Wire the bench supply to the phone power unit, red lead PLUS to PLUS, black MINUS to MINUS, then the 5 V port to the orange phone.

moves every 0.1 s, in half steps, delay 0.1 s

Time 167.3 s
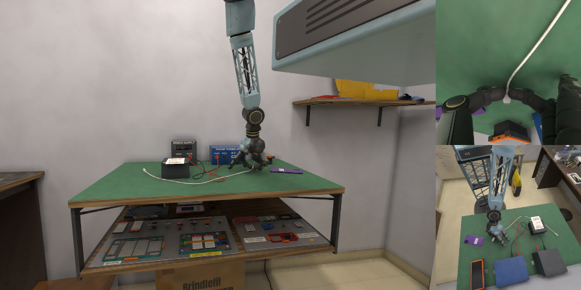C507 R541560488507595531412492546004t500482658i530608670m500509660r470599675e514391418

Ri500505497m500495497r500499500e504494501
R498498502500498500500m500496498
Rt500502499i500507495m500497499r500502499
Ri500507495r500506497
R499498504500498500500m500496498r500507497
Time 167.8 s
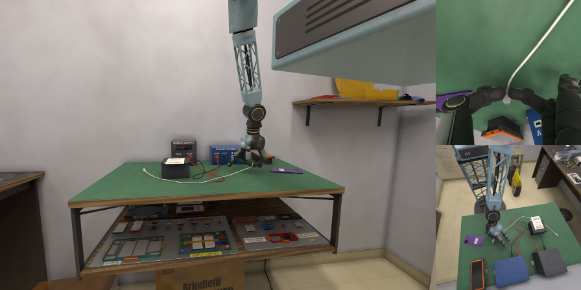C507 R541558490505595531409492540003t500482658i530609670m500509661r470600673e516389419

R497494514498490500500t500503499i500504497m500495497r500503499
R495490523498480498500t500504499i500501499m500495497r500497502e526492512
R493484533497472497500t500504499i500499500m500495497r500496502e507500504
R488482536495468497500t500505498i500499500m500494497r500496502e485510495
R487478542495464497500t500505498i500501499m500493496r500496502e482512496
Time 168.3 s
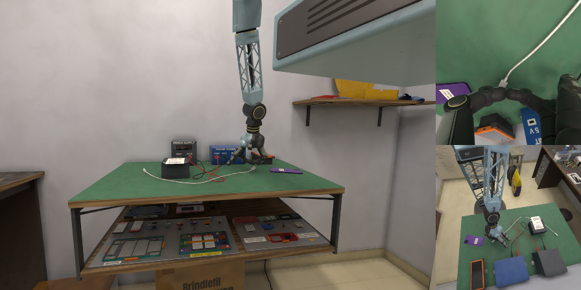C507 R540556494503595531404493529000t500485657i530608670m500505658r470603673e520388421

R491480543495462495500t500506498i500503498m500492496r500496502e488514499
R490480547495462495500t500504499i500502499m500494498r500493503e495514503
R491488533497474497500t500500501m500500501r500495502e499512504
R495494515t500499500i500507496r500502499e500504502
Rt500500499i500508494m500500499r500508496e502498500
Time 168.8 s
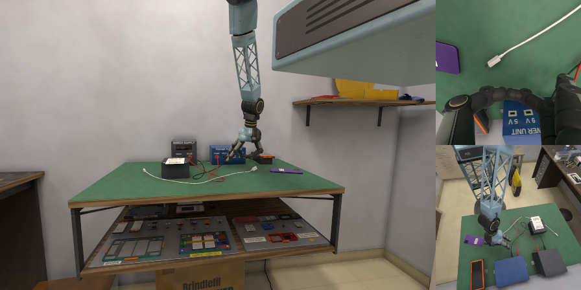C507 R537551505497597525400498498000t500486658i530605672m500505660r470595676e517392420

Ri500508494r500511494
Ri500507495r500509495
R500500500500500500500i500503498r500507496
Rt500501500i500503498r500507496
Rt500502500i500503498m500498500r500507496
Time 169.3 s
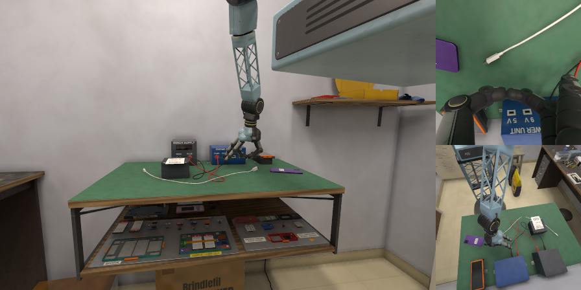C507 R537551505497597526400498498000t500485657i530611668m500506659r470608670e517392420

Rr500507495
Rm500498499r500507495
Ri500503498
Rr500505496
hold
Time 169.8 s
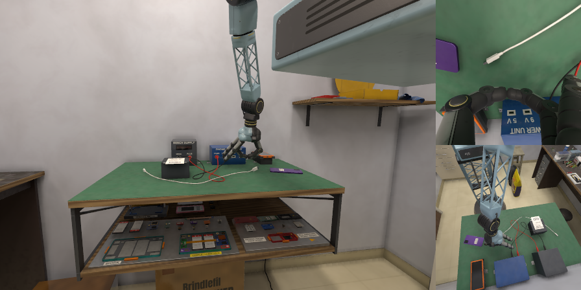C507 R537551505497597526400498498000t500486658i530614666m500506659r470619662e517392420

Ri500503498r500502498
hold
Rr500503498
Ri500502498
Ri500502498
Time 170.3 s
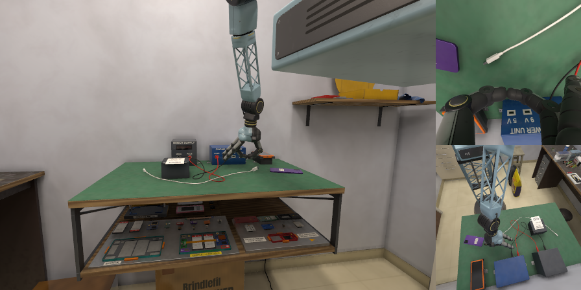C507 R537551505497597526400498498000t500486658i530616664m500506659r470619662e517392420

R505500495498496500500i500503498r500502498
R511502486498486500500i500506495r500503498
R520506476496476499500i500506495r500503497
R530510465492468498500r500503497
R534512458490464498500i500504497r500502498
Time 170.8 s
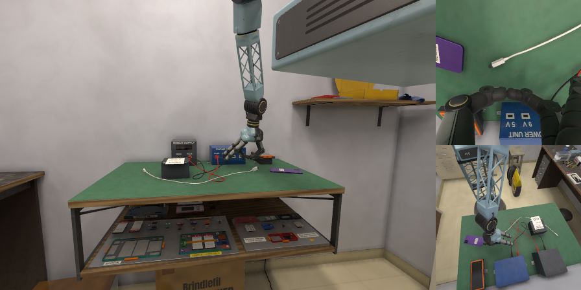C507 R540552500494597522402498482000t500486658i530623659m500506659r470621660e523389423

R532510458492462498500i500503497r500503498
R535510459492460498500i500502498r500503498
R535512459490460498500i500502498r500502498
R528520465490468498500i500502498r500502498
R515530479494478499500r500502498e524516520
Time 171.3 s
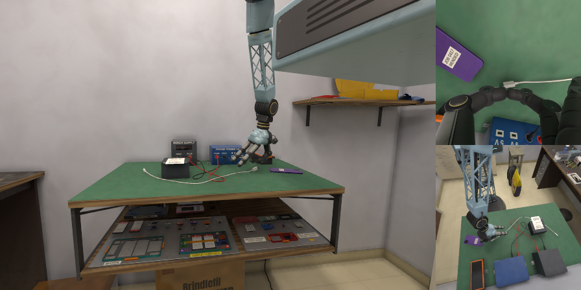C507 R548555491490599513412498453000t500486658i530623658m500506659r470622659e532386426

R505536495496488499500i500502498r500502498
R498534510
R488524516
R486512517
R488502518r500503498
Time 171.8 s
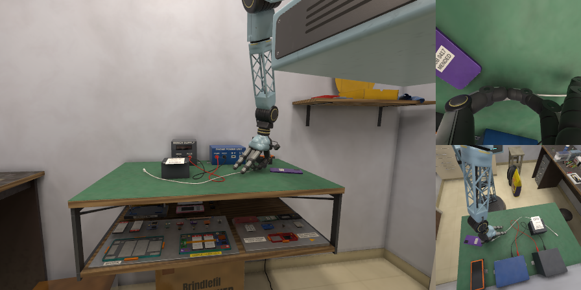C507 R547563491490599510416497446000t500486658i530623659m500506659r470620661e533394430

R490500518
R488500518
R488500518r500503497
R488500516r500504496
R491500512r500503497
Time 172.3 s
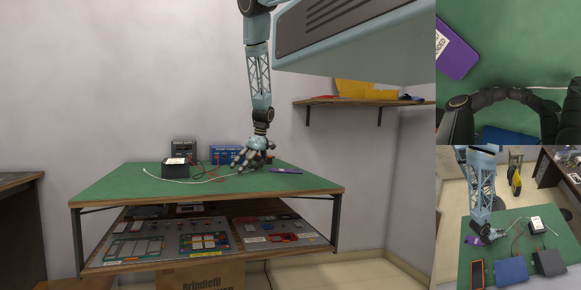C507 R545563496490599510416497446000t500486658i530623659m500506659r470624657e530397430

hold
R499500504
hold
hold
hold
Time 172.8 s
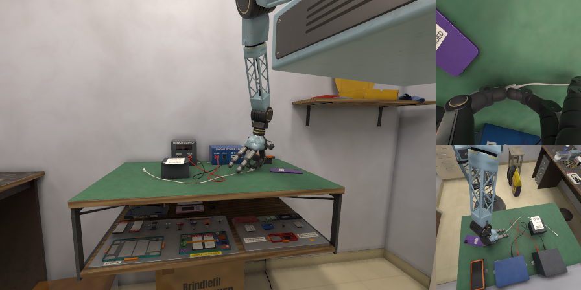C507 R544563497490599510416497446000t500486658i530623659m500506659r470626655e529397430

hold
R500496498t500502500m500504500r500499501
R500492498t500498500m500508500
R500488498500502500500t500494500m500511500
R500484498502508502500t500491500m500511500r500499501
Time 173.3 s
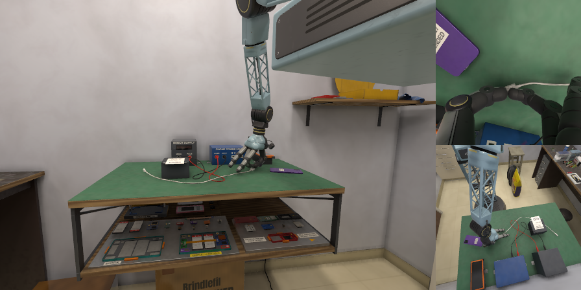C507 R544561497490599510416497447004t500485658i530623659m500512659r470625656e529396429

R498478500503520503500m500508501
R498476500504530501500
R495484495504536501500
R491494492504538501500
R491498492503538503500
